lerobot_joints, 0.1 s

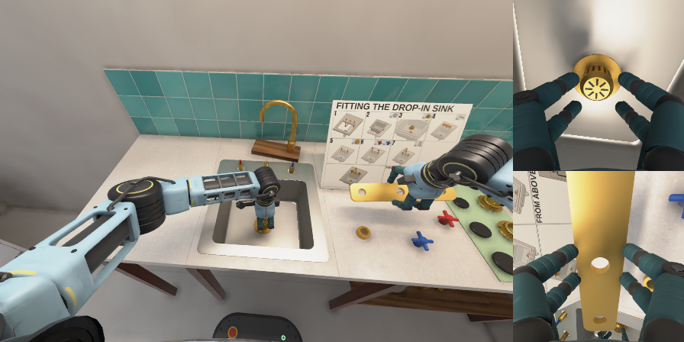R joints 63 84 -66 123 -114 77 39, 466 -372 1014, 38 -13 -92, -92 -6 -38, 44, tips 18 -28 130, 19 32 131, -19 32 131, -19 -29 131. L joints 62 11 -91 74 -115 77 76, 459 4 805, 0 0 -100, 98 18 0, 40, tips 19 28 131, 19 -28 131, -19 -28 131, -19 28 131. Torso joints 747. Base. Head 4 49. Camera 132 4 1445, 66 5 -75, 8 -100 0
{"right_j1.pos": 63.2, "right_j2.pos": 84.3, "right_j3.pos": -65.6, "right_j4.pos": 123.1, "right_j5.pos": -114.0, "right_j6.pos": 77.0, "right_j7.pos": 39.0, "right_grip.pos": 39, "right_thumb_x.pos": 18.5, "right_thumb_y.pos": -28.2, "right_thumb_z.pos": 130.3, "right_index_x.pos": 18.6, "right_index_y.pos": 32.0, "right_index_z.pos": 130.7, "right_middle_x.pos": -18.6, "right_middle_y.pos": 31.9, "right_middle_z.pos": 130.6, "right_ring_x.pos": -18.6, "right_ring_y.pos": -28.6, "right_ring_z.pos": 130.5, "left_j1.pos": 62.2, "left_j2.pos": 11.2, "left_j3.pos": -90.9, "left_j4.pos": 73.8, "left_j5.pos": -115.0, "left_j6.pos": 76.9, "left_j7.pos": 76.1, "left_grip.pos": 36, "left_thumb_x.pos": 19.1, "left_thumb_y.pos": 28.1, "left_thumb_z.pos": 131.4, "left_index_x.pos": 18.6, "left_index_y.pos": -28.0, "left_index_z.pos": 130.7, "left_middle_x.pos": -18.6, "left_middle_y.pos": -27.7, "left_middle_z.pos": 131.4, "left_ring_x.pos": -18.6, "left_ring_y.pos": 28.1, "left_ring_z.pos": 131.0, "t1.pos": 747.4, "forward.pos": 0.0, "left.pos": 0.0, "turn_left.pos": 0.0, "pan.pos": 4.4, "tilt.pos": 48.6}

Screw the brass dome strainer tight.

{"right_j1.pos": 63.3, "right_j2.pos": 84.3, "right_j3.pos": -65.6, "right_j4.pos": 123.2, "right_j5.pos": -114.0, "right_j6.pos": 77.1, "right_j7.pos": 39.0, "right_grip.pos": 26, "right_thumb_x.pos": 18.5, "right_thumb_y.pos": -12.3, "right_thumb_z.pos": 125.8, "right_index_x.pos": 18.6, "right_index_y.pos": 4.9, "right_index_z.pos": 122.7, "right_middle_x.pos": -18.6, "right_middle_y.pos": 8.7, "right_middle_z.pos": 124.9, "right_ring_x.pos": -18.6, "right_ring_y.pos": -8.7, "right_ring_z.pos": 125.3, "left_j1.pos": 59.1, "left_j2.pos": 9.8, "left_j3.pos": -90.1, "left_j4.pos": 70.2, "left_j5.pos": -117.8, "left_j6.pos": 75.3, "left_j7.pos": 92.0, "left_grip.pos": 36, "left_thumb_x.pos": 19.1, "left_thumb_y.pos": 28.0, "left_thumb_z.pos": 131.4, "left_index_x.pos": 18.6, "left_index_y.pos": -27.7, "left_index_z.pos": 131.2, "left_middle_x.pos": -18.6, "left_middle_y.pos": -27.6, "left_middle_z.pos": 131.4, "left_ring_x.pos": -18.6, "left_ring_y.pos": 28.0, "left_ring_z.pos": 130.6, "t1.pos": 747.6, "forward.pos": -0.1, "left.pos": 0.0, "turn_left.pos": 0.0, "pan.pos": 4.3, "tilt.pos": 48.6}
